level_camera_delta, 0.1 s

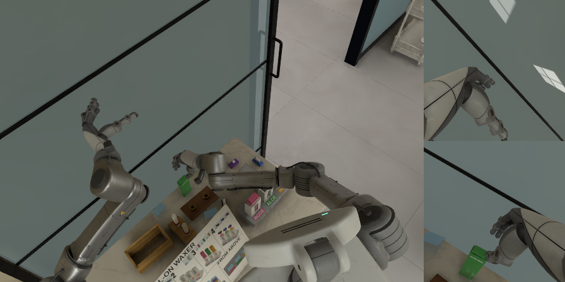R -225 1262 731, -31 95 4, -73 -26 63, 41, tips 14 22 134, 25 79 136, 7 80 135, -11 44 71. L -328 710 616, 34 8 94, 94 1 -34, 104, tips 9 10 133, 25 -112 135, 7 -113 135, -11 -113 131. Base. Camera 1438, -7 82 57, 100 8 0

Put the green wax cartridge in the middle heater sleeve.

R494526491500501500496t500503500i500499500m500498500r500500499 L500500500500500500500 B500500500
